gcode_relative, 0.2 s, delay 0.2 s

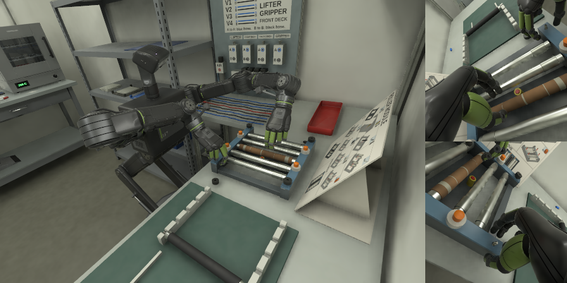R 415 -81 57, -1 0 -100, 100 -1 -1, 38, tips 15 20 124, 24 73 126, 7 73 125, -10 40 66, -21 40 59. L 582 59 95, -3 1 -100, -9 100 1, 30, tips 15 -25 125, 24 -69 125, 6 -70 126, -10 -40 67, -22 -39 60. Base. Camera 835 -605 552, -54 66 -52, 81 57 -11

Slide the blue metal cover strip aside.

T1 G91 G1 X0.0 Y0.0 Z0.0 A0.0 B0.0 C0.0 S11.4
T1 M100 (thumb) 0.1 3.5 0.0
T1 M100 (index) 0.0 -5.4 0.1
T1 M100 (middle) 0.0 -3.9 1.0
T2 G91 G1 X0.0 Y0.0 Z0.0 A0.0 B0.0 C0.0 S29.6
